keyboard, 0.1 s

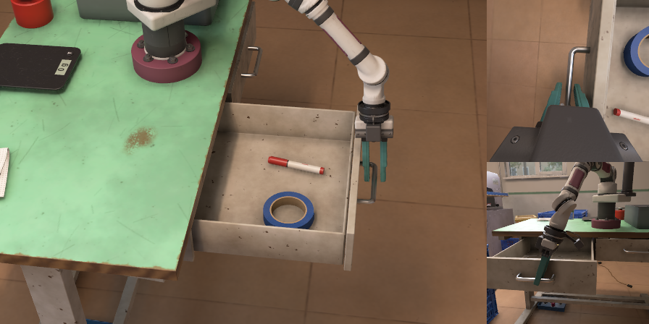R 247 1290 1288, 4 93 -35, -98 10 16, 24. Camera 1965, -3 69 72, 100 4 0

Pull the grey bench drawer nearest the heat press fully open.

> d3 r17 w6
